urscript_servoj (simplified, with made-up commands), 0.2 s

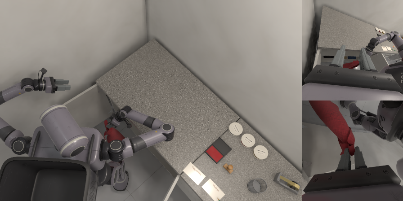R joints 67 65 -91 129 100 -53 -20, 273 -139 919, -20 60 -78, -92 17 36, 16. L joints 110 59 -89 121 -62 40 10, 411 76 1215, 29 -83 -48, -82 -47 32, 42. Torso joints 417. Camera -214 -472 2509, 39 4 -92, 6 -100 -1
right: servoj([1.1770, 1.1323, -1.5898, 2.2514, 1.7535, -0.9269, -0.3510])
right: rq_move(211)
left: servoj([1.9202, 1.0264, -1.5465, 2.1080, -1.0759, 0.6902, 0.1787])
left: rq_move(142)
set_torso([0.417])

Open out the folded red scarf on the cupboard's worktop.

right: servoj([1.1796, 1.1257, -1.5911, 2.2483, 1.7509, -0.9311, -0.3422])
right: rq_move(255)
left: servoj([1.9150, 1.0300, -1.5447, 2.1022, -1.0691, 0.6941, 0.1649])
left: rq_move(134)
